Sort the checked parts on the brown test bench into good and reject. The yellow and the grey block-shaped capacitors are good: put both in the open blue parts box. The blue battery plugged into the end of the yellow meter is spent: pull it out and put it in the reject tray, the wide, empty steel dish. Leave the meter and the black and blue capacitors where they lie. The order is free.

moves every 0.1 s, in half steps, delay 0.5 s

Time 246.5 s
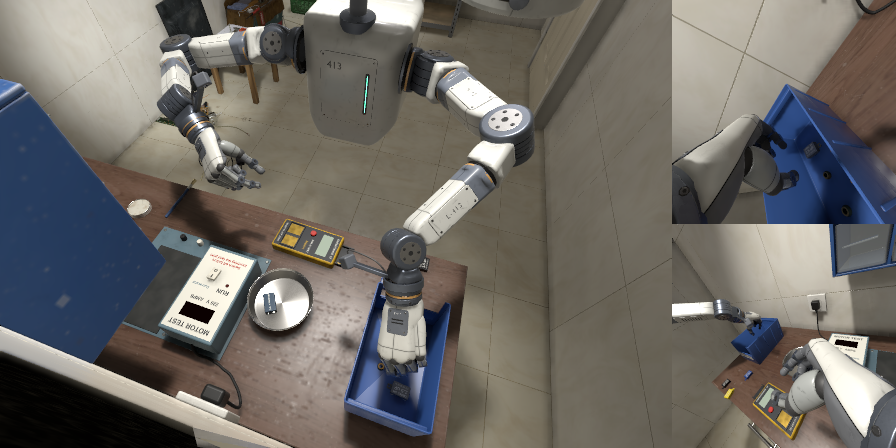C554 R459635373582557496494500400014t515527624i515567625m506544574r490540566l479539560e402618463 L534664288533593486532502595022t515480625i515428626m507457574r490460566l479461560e574596360

hold
hold
hold
hold
hold
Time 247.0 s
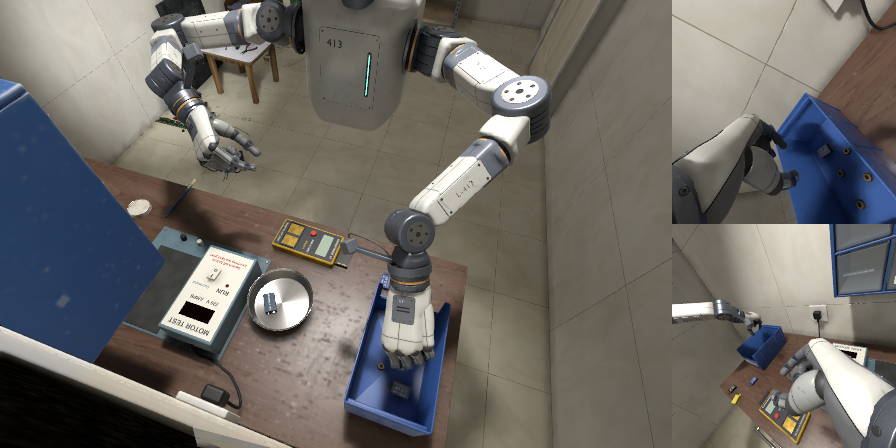C554 R459622373582557496495500400014t515527624i515567625m506544574r490540566l479539560e402606463 L534651288533593486532502595022t515480625i515428626m507457574r490460566l479461560e574584361

Le504506501
Le513526501
L498500501e512538499
Le513540501
L500500500e513538503
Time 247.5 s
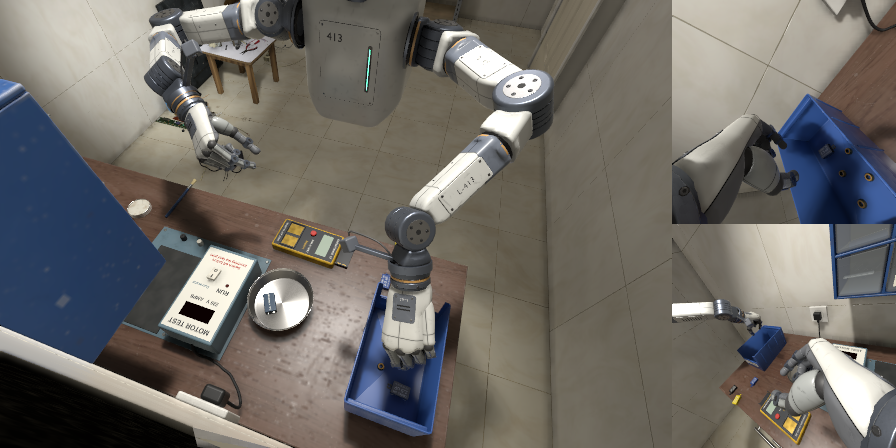C554 R459621373582557496495500400014t515527624i515567625m506544574r490540566l479539560e402604463 L534650288533593486532502595022t515480625i515428626m507457574r490460566l479461560e574582360

Re500502500 Le509540504
L498502501e505542503
Le503540503
Le501538504
Le502538506
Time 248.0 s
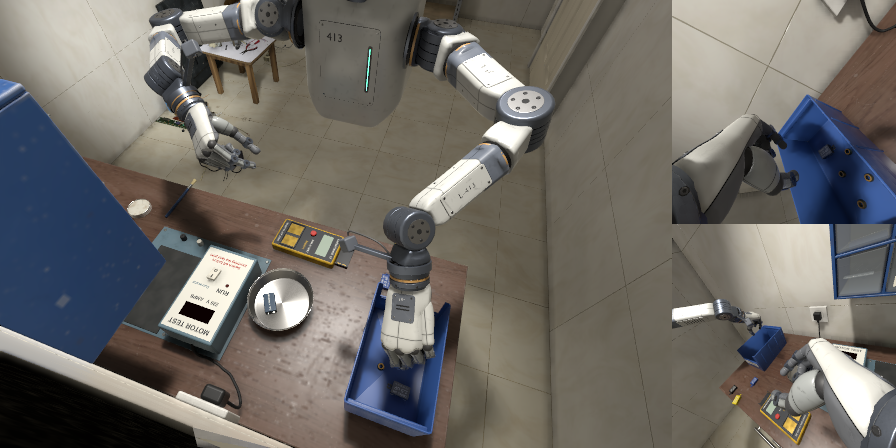C554 R459621373582557496495500400014t515527624i515567625m506544574r490540566l479539560e402604463 L534650288533593486532502595022t515480625i515428626m507457574r490460566l479461560e576589360

L498500501e498542507
L498500501501500502500e493544506
L498500501e491540507
Le490540507
Le488538508
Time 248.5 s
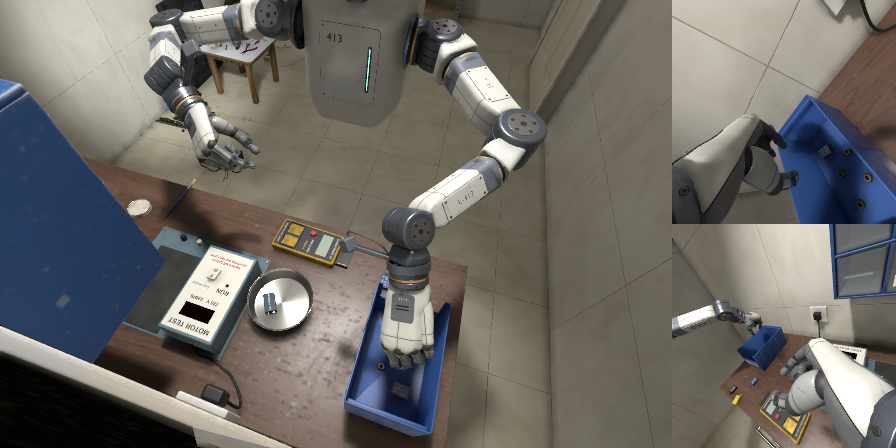C554 R459621373582557496494500400014t515527624i515567625m506544574r490540566l479539560e402604463 L534650288533593486532502595022t515480625i515428626m507457574r490460566l479461560e578600361

L498500501e484540509
Le481536507
L498500501e480536510
Lt500501500i500498500e476538511
L503500518497494503500t500504500i500496500
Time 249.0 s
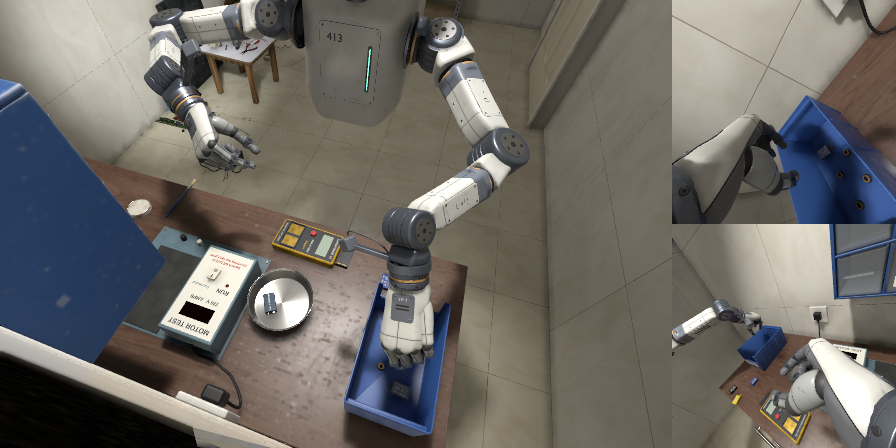C554 R459621373582557496495500400014t515527624i515567625m506544574r490540566l479539560e402604463 L534650288533594487532502595022t515480625i515428626m507457574r490460566l479461560e576611363

L509500545492486508500
L514500571484474517500e544542539
L518502593477460523500i500499500
L518504595470454527500
L516506587463456531500
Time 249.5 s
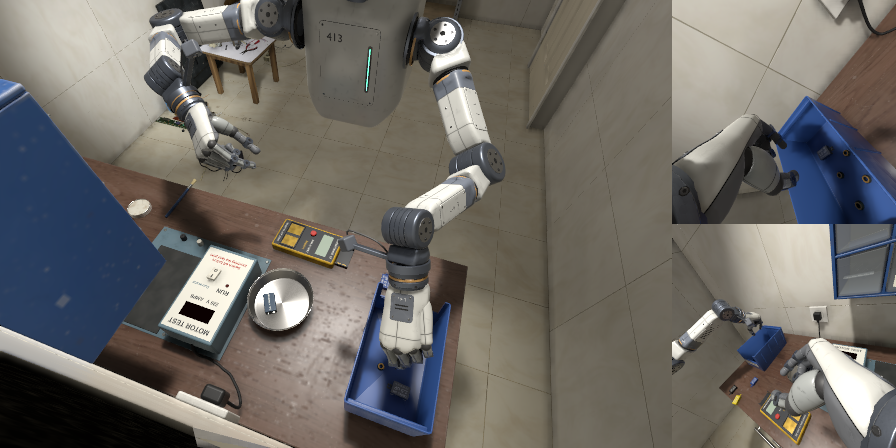C554 R459621372582557496495500400014t515527624i515567625m506544574r490540566l479539560e402604463 L534650289533594487532503595023t515480625i515427626m507457574r490460566l479461560e571621366

L513508575462460536500
L514512571463462539500
L512514565466464541500
L512516563469466544500e515532567
L512520563472464547500e509532568
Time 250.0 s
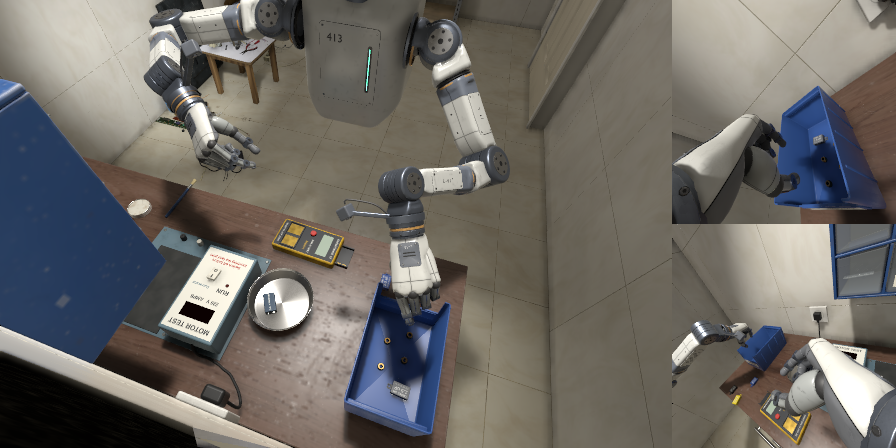C554 R459621373582557496495500400014t515527624i515567625m506544574r490540566l479539560e402604463 L538651309521594474499527596028t515483625i515423626m507457574r490460566l479461560e582633377

L512522563478462548500e498532567
L512526565486460547500
L511530570490456546500
L512536573496452545500e458540578
L510544574501450541500e454534579
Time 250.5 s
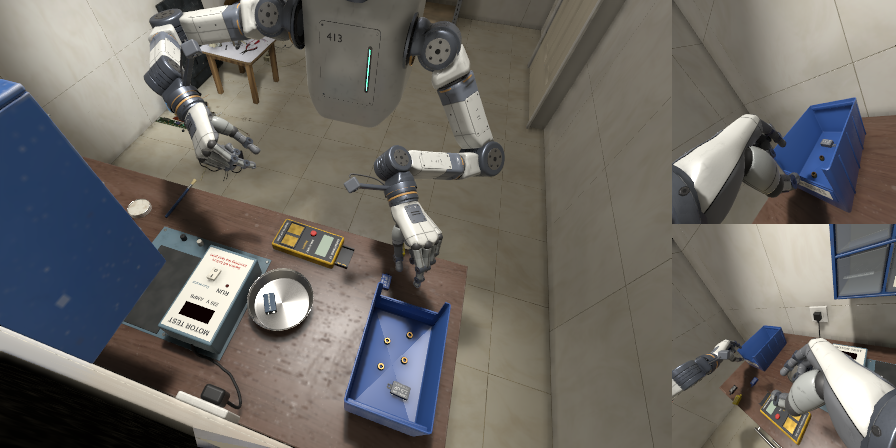C554 R459621373582557496495500400014t515527624i515567625m506544574r490540566l479539560e402604463 L541654327500585447454547575028t515483625i515423626m507457574r490460566l479461560e589644396

L512552578499448540500e460522580
L511562584496448537500e469510583
L510570578494458529500e495500562
L508572564493472521500e520490526
L508564535497486511500
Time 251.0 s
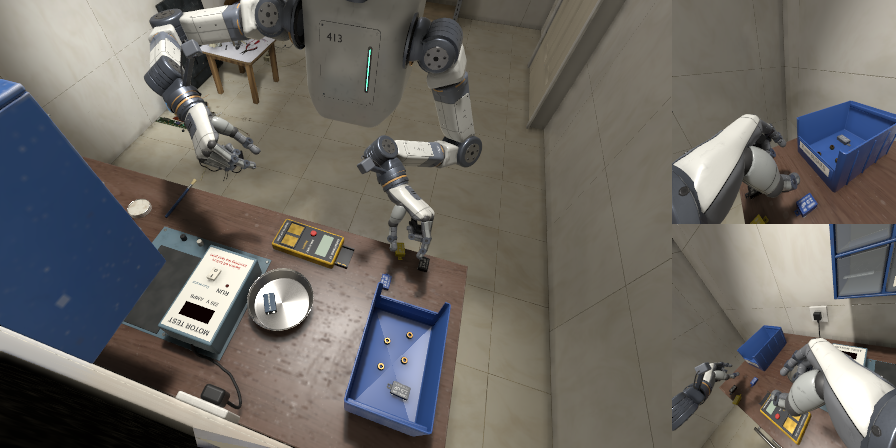C554 R459621373582557496495500400014t515527624i515567625m506544574r490540566l479539560e402604463 L543662345490575435413525542028t515483625i515423626m507457574r490460566l479461560e584653416

L504550507e500498516
L499530496e490502515
L499510498500500500500
L500502500
hold
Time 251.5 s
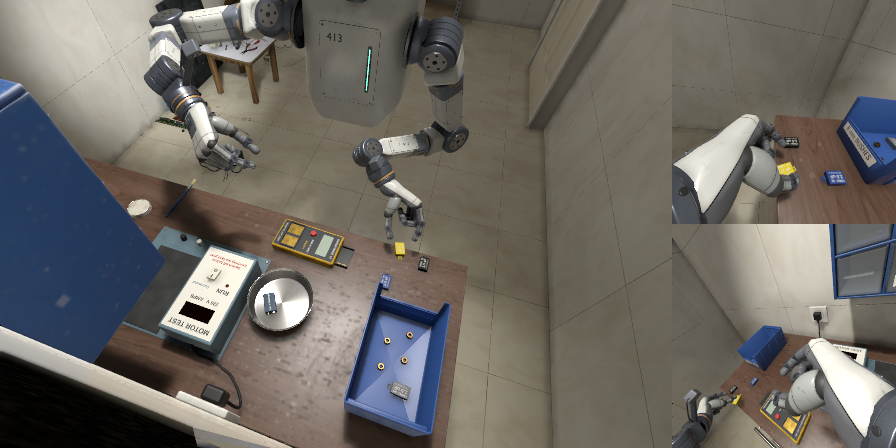C554 R459621373582557496495500400014t515527624i515567625m506544574r490540566l479539560e402604463 L546679364496569428400501507028t515483625i515423626m507457574r490460566l479461560e580655432

hold
L499502498
L501506496e494502508
L501510496e491502513
L501510498e492500515
L501510498e491500513
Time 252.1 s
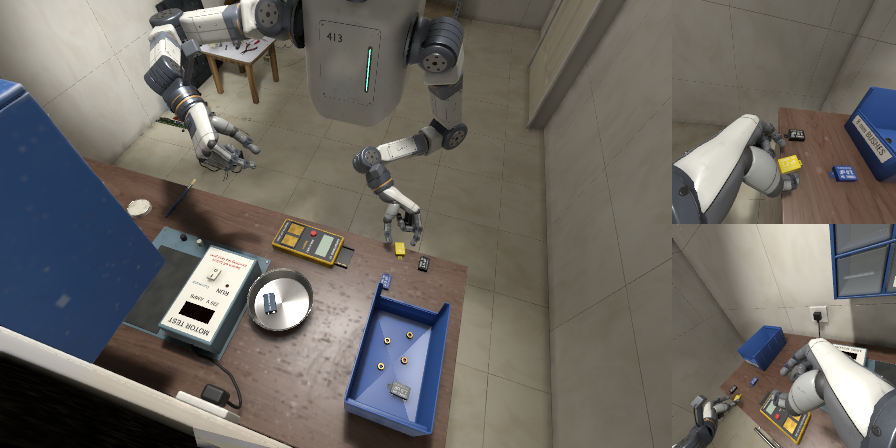C554 R459621373582557496495500400014t515527624i515567625m506544574r490540566l479539560e402604463 L547685364496569428400500506028t515483625i515423626m507457574r490460566l479461560e579655435

L501510498e491500513
L499510498e489500513
L500510500e489500513
L500510500e494500510
L500510500
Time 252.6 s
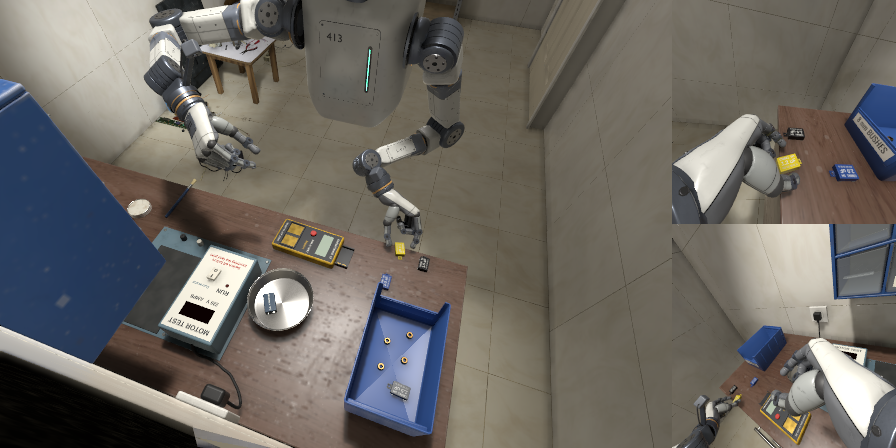C554 R459621373582557496495500400014t515527624i515567625m506544574r490540566l479539560e402604463 L547687364496569428400500506028t515483625i515423626m507457574r490460566l479461560e578655437

L500512500
L500512500
L500500500
hold
hold
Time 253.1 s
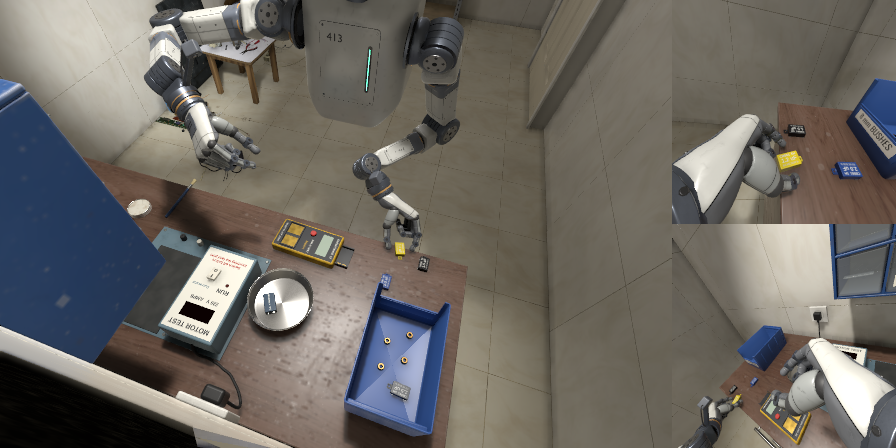C554 R459621373582557496495500400014t515527624i515567625m506544574r490540566l479539560e402604463 L547689363496569428400500506028t515483625i515423626m507457574r490460566l479461560e575655441

hold
hold
hold
L500498500t500498500i500501500
L500496500t500492499i500507499m500500499r500500499l500500499
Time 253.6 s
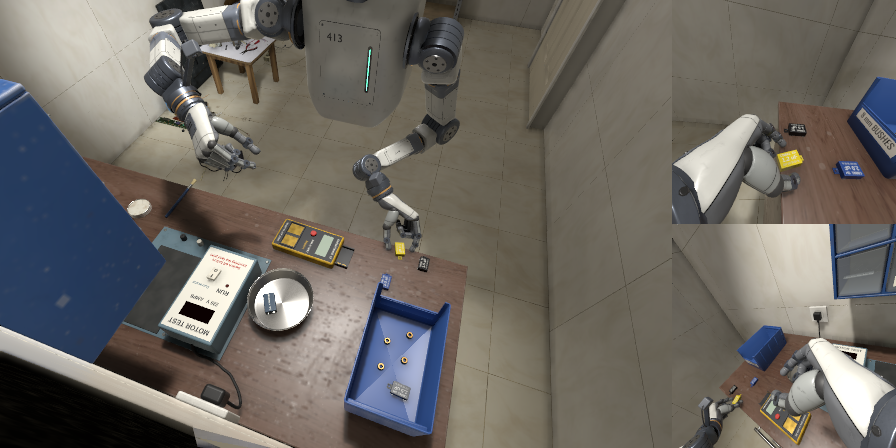C554 R459621373582557496495500400014t515527624i515567625m506544574r490540566l479539560e402604463 L547690363496569428400500506028t515483625i515424626m507457574r490460566l479461560e575655441

Lt501485498i502514498m500500497r500500497l500500497
Lt501479495i502520495
Lt500498501i500503501m499500501r500500501l500500501
Lt499504501i499496501
Lt500497499i500504499m500500501r500500501l500500501
Lt501485496i502515496m500500497r500500497l500500497
Lt502481495i503518495l501500497
Li502516495m500500497r500500497
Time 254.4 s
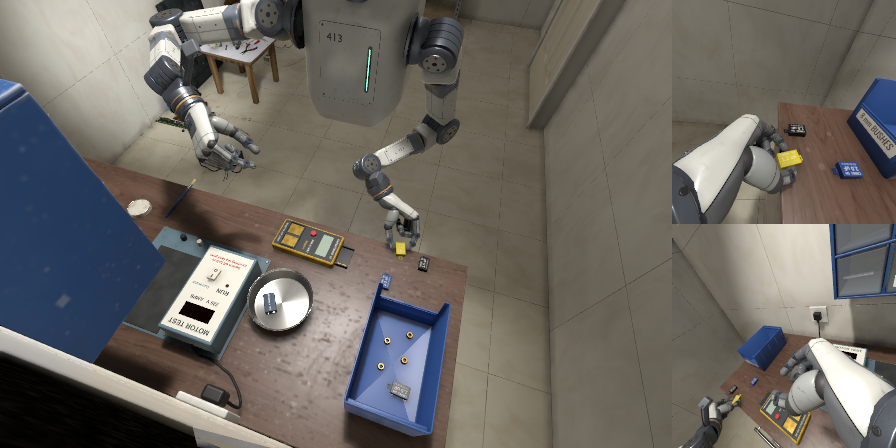C554 R459621373582557496495500400014t515527624i515567625m506544574r490540566l479539560e402604463 L547690363496570428400500506010t516471623i516435624m507457572r490460563l479461557e575655441

Li502517494m500500497r500500497l501499498
Lm500500497l500500498
Lm500500497r500500497l500500498
Lm500500497r500499497l500500498
hold
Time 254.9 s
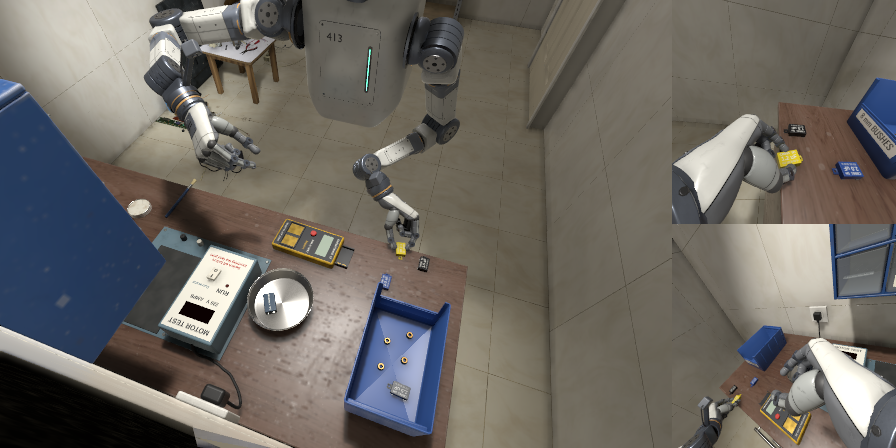C554 R459621373582557496495500400014t515527624i515567625m506544574r490540566l479539560e402604463 L547690363496569428400500506009t515470623i516436624m506457571r490460563l479461557e575655441

Lm500500497l500499498e509500487
Lm500499498r499499498e518500474
L500498500e519500470
L499478498e504500493
L498452494m500499499r500498499l500499499e486502516
L495428476499508498500e483504507
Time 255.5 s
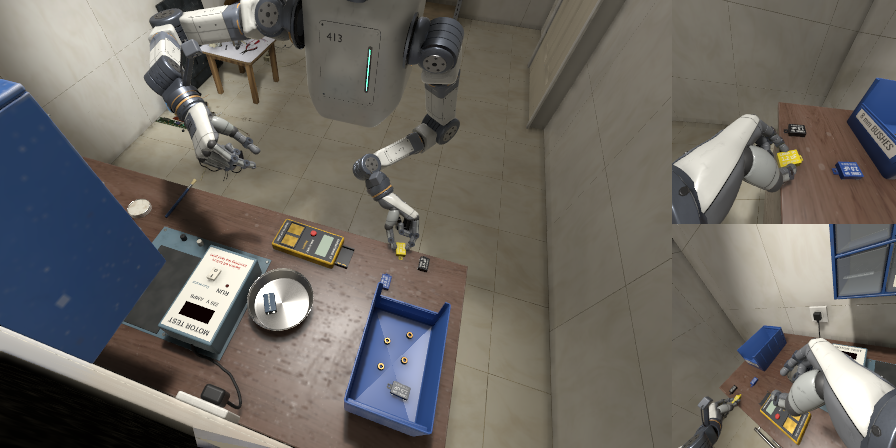C554 R459621373582557496495500400014t515527624i515567625m506544574r490540566l479539560e402604463 L547690363496569428400500506008t515470624i516436624m506457566r491459558l479460553e575655441

L491412455501518496500e482508488
L490406436495532491500e500506469
L488412429489542489500e528498451
L488416420482550488500e555484439
L487424416478556489500e574470438
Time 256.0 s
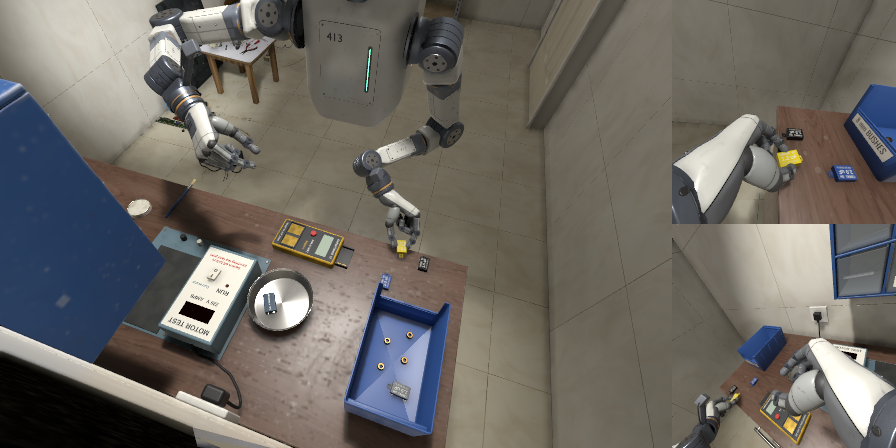C554 R459621373582557496495500400014t515527624i515567625m506544574r490540566l479539560e402604463 L547684363496569428400500506009t515470624i516436624m506455563r490458556l478459551e577655438

L484434413487558489500e577460426
L483442409496558485500e570452410
L480454406509554479500e551446392
L478468407521550471500e527442382
L474482399526548466500e502442383
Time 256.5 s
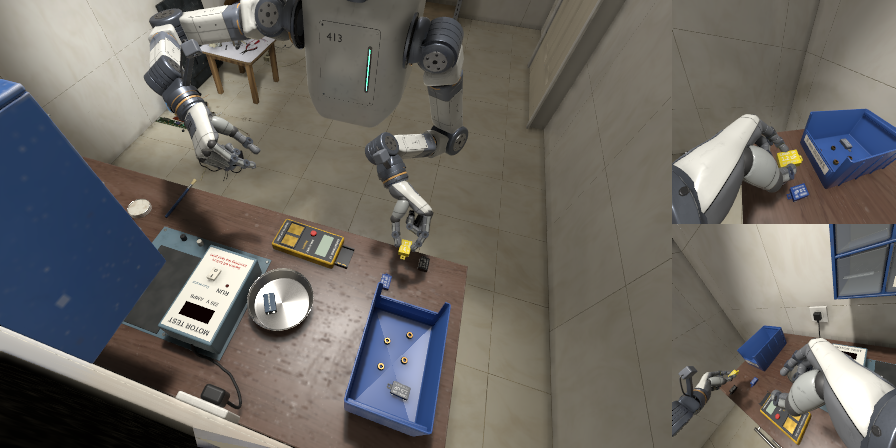C554 R459621373582557496495500400014t515527624i515567625m506544574r490540566l479539560e402604463 L543660346478566428407509537009t515470624i516436624m506455563r490457556l478458551e581655428

L471498398524544466500e483448397
L475520418516538477500
L478542446508528485500
L485550469504516493500
L489544482503508497500
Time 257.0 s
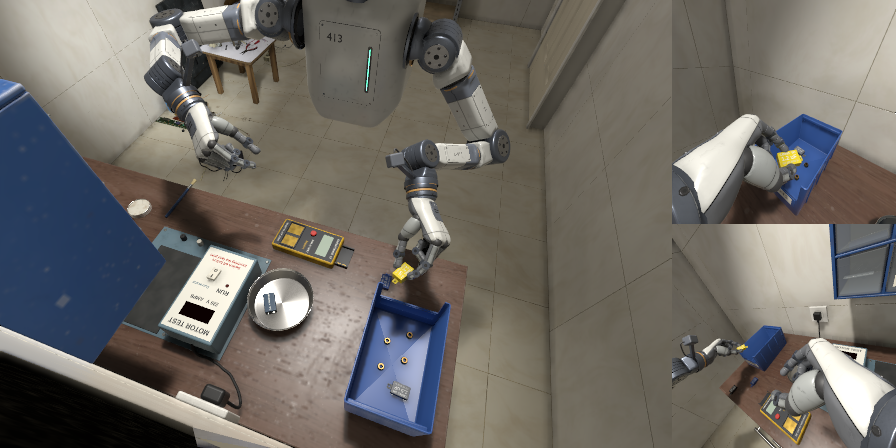C554 R459621373582557496494500400014t515527624i515567625m506544574r490540566l479539560e402604463 L538647324456570444436520575009t515470624i516437624m506455563r490457556l478458551e596642402

L493528491
hold
hold
hold
L496520487
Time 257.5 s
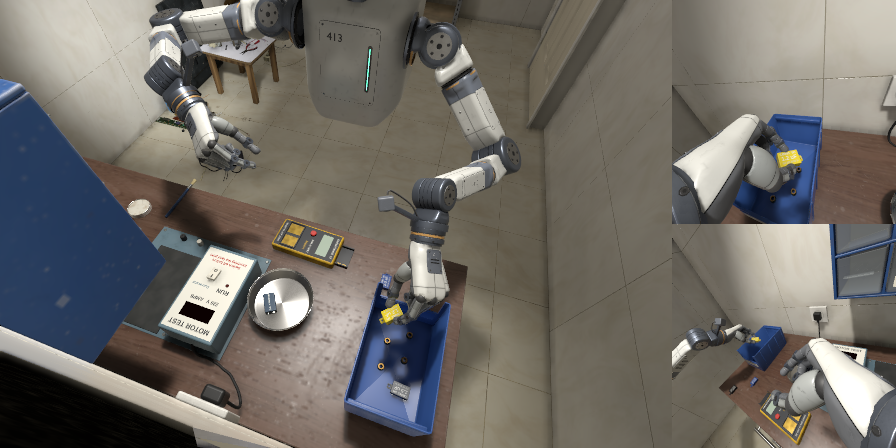C554 R459621373582557496494500400014t515527624i515567625m506544574r490540566l479539560e402604463 L531652304459587471471518594009t515470624i516437624m506455563r490457556l478458551e591635386

L490540472
L483558455
L480572443
L477578440
L477578442498500499500
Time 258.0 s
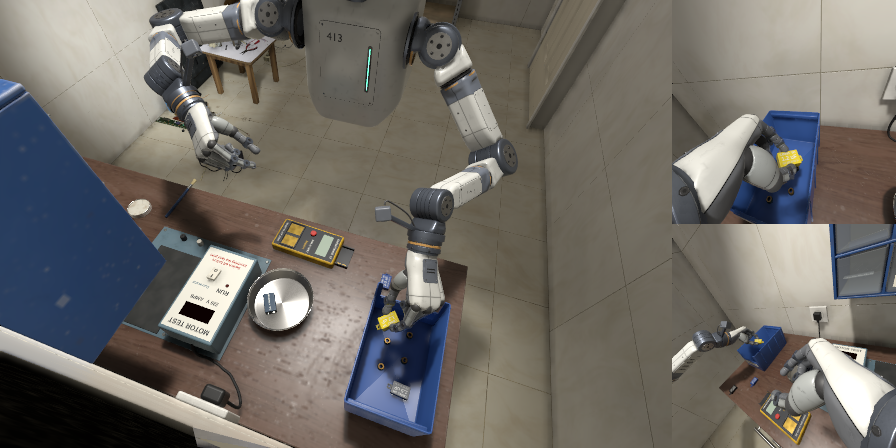C554 R459621373582557496494500400014t515527624i515567625m506544574r490540566l479539560e402604463 L530655303459587472472517595009t515470624i516437624m506455563r490457556l478458551e590636386

L481570447
L485560454
L488544466
L491530476t501487496i502513496
L496514487t500496499i500504499
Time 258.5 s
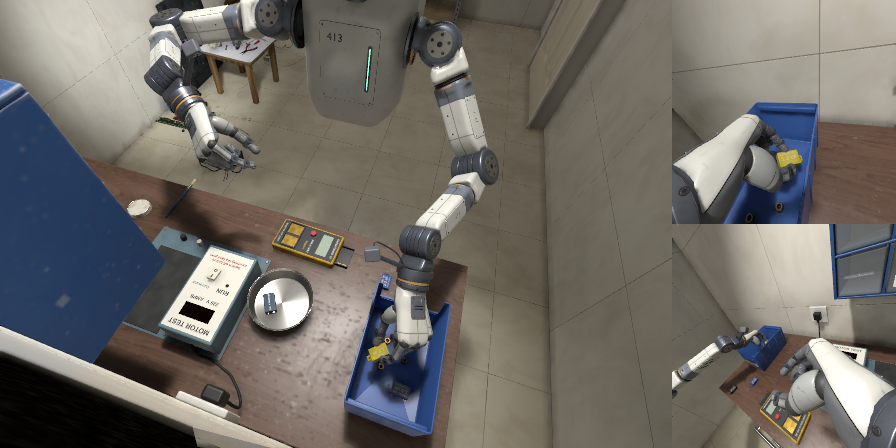C554 R459621373582557496494500400014t515527624i515567625m506544574r490540566l479539560e402604463 L526672290459587473472516595009t515470624i516437624m506455563r490457556l478458551e579639382

Lt500501500i500499500
Lt500503500i500497500
Lt500505500i500495500
Lt500508500i500493500m500501505r500502504l500501504
Lt500506501i500495501m500501506r500501503l500501503
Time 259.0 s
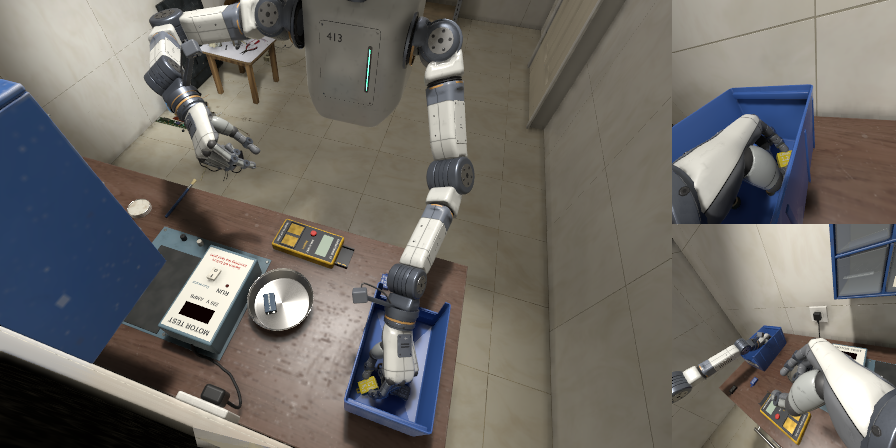C554 R459621373582557496494500400014t515527624i515567625m506544574r490540566l479539560e402604463 L522686279459587472472517594009t515470624i516436624m506455563r490457556l478458551e565638376

Lm500500506r500502507l501502506
Lm500500506r500501504l500501503
Li500499500m500500505r500500504l500500503
Lm500500502r500500502l500500502
Lm500500502r500500502
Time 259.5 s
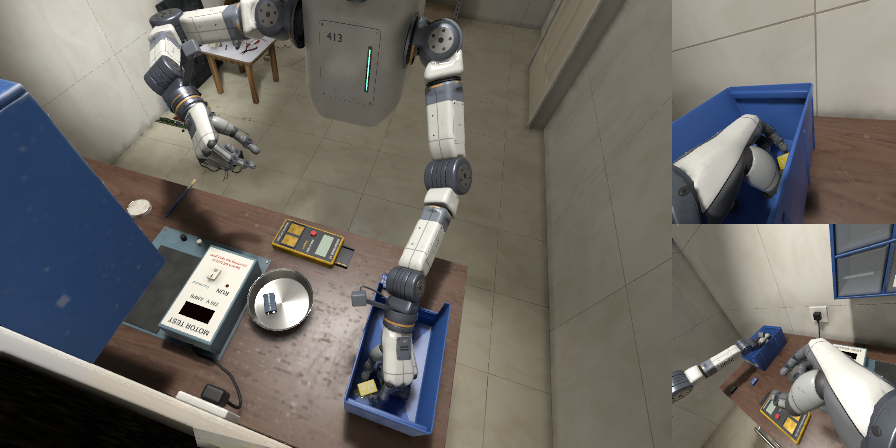C554 R459621373582557496494500400014t515527624i515567625m506544574r490540566l479539560e402604463 L522687279460587472472517594018t515476624i515431625m506455564r490457557l478459552e564638376

Lr500500502
L501496502r500500502l501500501
L506480515r500501501
L513458532r500501501e553508518
L520436550
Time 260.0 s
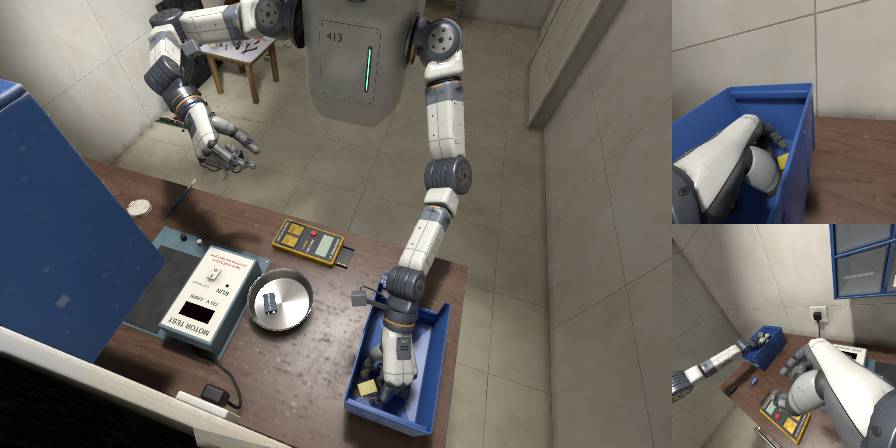C554 R459621373582557496495500400014t515527624i515567625m506544574r490540566l479539560e402604463 L522687279459587472472517594023t515479625i515427625m506456572r490459564l478460558e564638376

L524420564
L532412570
L539412572501500502500
L550416575503500512500
L556422574505502524500e598456547
L555436563504502530500
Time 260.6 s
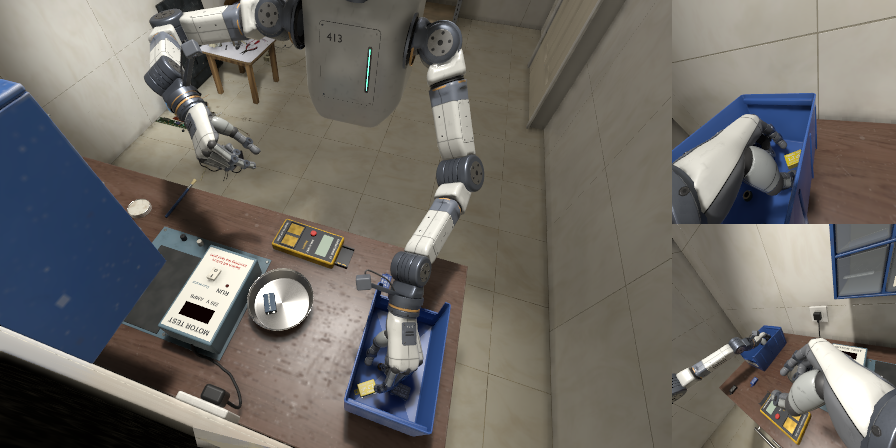C554 R459621373582557496495500400014t515527624i515567625m506544574r490540566l479539560e402604463 L525678285460587472472518594023t515479625i515427625m506456574r490460566l479461559e574640380

L552450552503502532500
L550458544503502532500e578430557
L547462541504504530500e564436559
L544464539504504528500e541466565
L546468537501502527500e520500571
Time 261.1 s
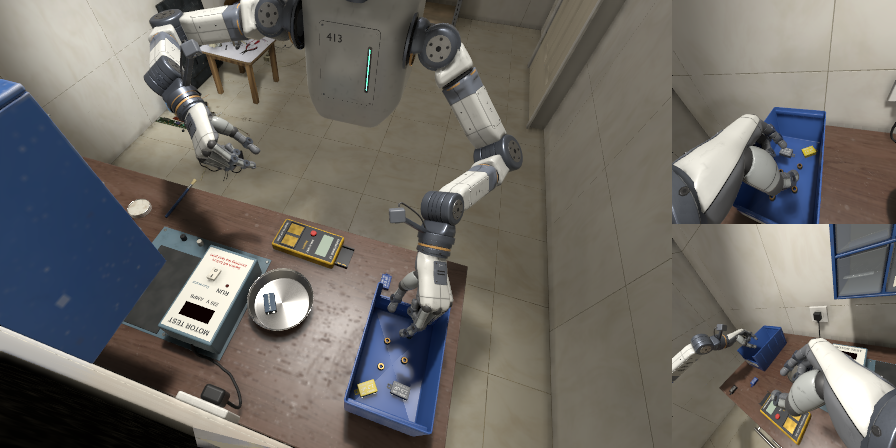C554 R459621372582557496495500400014t515527624i515567625m506544574r490540566l479539560e402604463 L536655305453584472471515594023t515479625i515427625m506456574r490460566l479460559e597634391

L546470537500500523500e505522571
L545470533501500518500e499526563
L534476526501502512500
L518488514
L503498503
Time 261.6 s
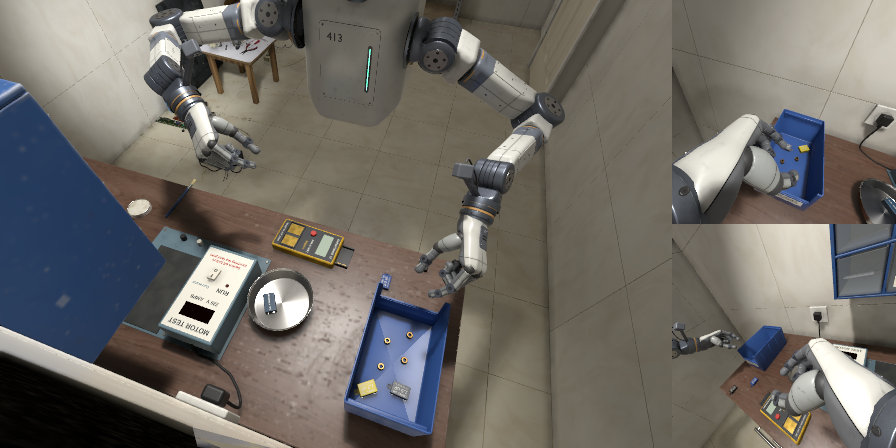C554 R459621373582557496495500400014t515527624i515567625m506544574r490540566l479539560e402604463 L547643318431568476471505596023t515479625i515427625m506456574r490460566l479460559e615620407

hold
hold
hold
hold
hold
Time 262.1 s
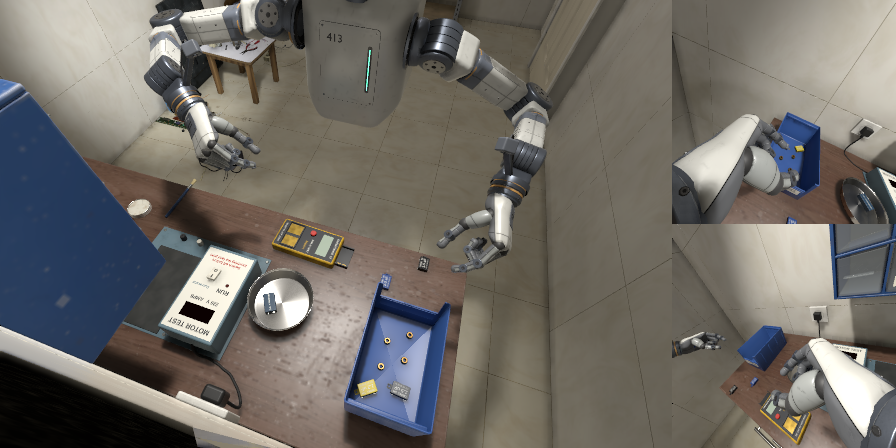C554 R459621373582557496495500400014t515527624i515567625m506544574r490540566l479539560e402604463 L556635326421557477472500596023t515479625i515427625m506456574r490460566l479460559e615624421

hold
hold
hold
hold
hold
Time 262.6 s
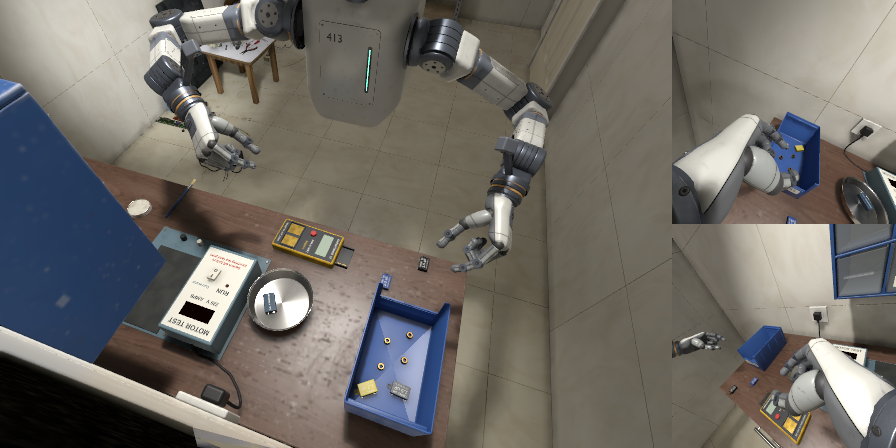C554 R459621373582557496495500400014t515527624i515567625m506544574r490540566l479539560e402604463 L556636326421557477472500596023t515479625i515427625m506456574r490460566l479460559e615624421

hold
hold
hold
hold
hold
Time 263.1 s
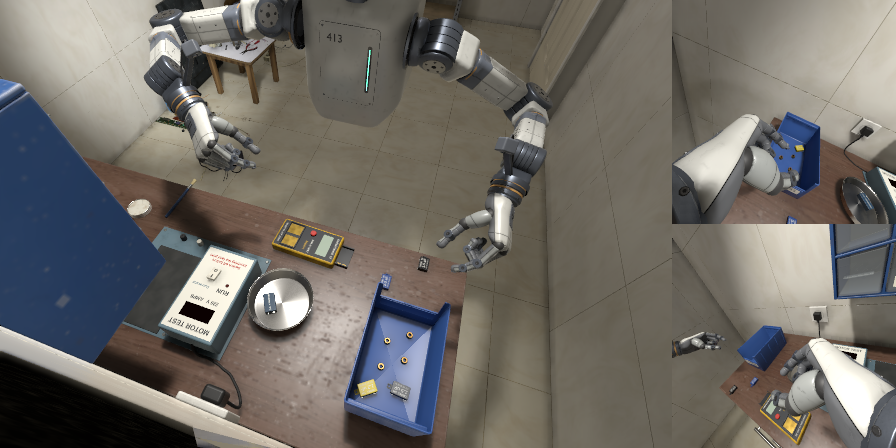C554 R459621373582557496495500400014t515527624i515567625m506544574r490540566l479539560e402604463 L556636326421557477472500596023t515479625i515427625m506456574r490460566l479460559e615624421

done
